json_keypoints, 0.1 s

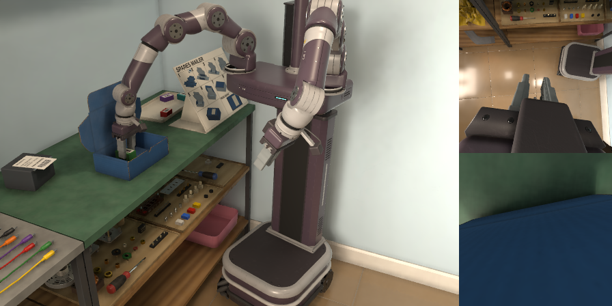R 513 -350 37, 1 -10 -99, -98 -21 1, 38. L 532 271 211, 4 -49 -87, -100 0 -4, 25. Base. Camera 1357 844 731, -69 -58 -44, -64 77 0
{"right": {"points": [511.2, -338.4, 156.4, 541.1, -344.2, 36.8, 484.2, -356.5, 37.3]}, "left": {"points": [528.1, 329.3, 316.3, 510.0, 270.9, 210.6, 554.6, 271.0, 212.3]}, "base": [0.0, 0.0, 0.000]}

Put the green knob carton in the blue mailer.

{"right": {"points": [511.3, -341.2, 150.1, 537.1, -348.4, 30.6, 490.0, -358.6, 30.8]}, "left": {"points": [528.2, 329.5, 316.2, 510.0, 271.1, 210.6, 554.6, 271.2, 212.3]}, "base": [-0.1, -0.2, 0.000]}
